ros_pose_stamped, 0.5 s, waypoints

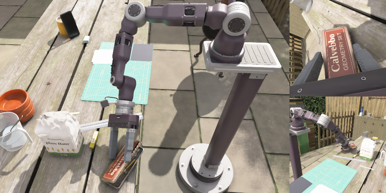R 478 344 49, 4 84 -54, 75 -38 -54, 67. Camera 370 716 768, 4 -67 -74, -100 -6 0
pose: {position: {x: 0.4778, y: 0.3440, z: 0.0492}, orientation: {x: -0.802, y: -0.352, z: -0.214, w: 0.432}}
gripper: {position: 0.0672}

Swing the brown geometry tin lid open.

pose: {position: {x: 0.4914, y: 0.3371, z: 0.0541}, orientation: {x: -0.782, y: -0.243, z: -0.092, w: 0.566}}
gripper: {position: 0.0625}
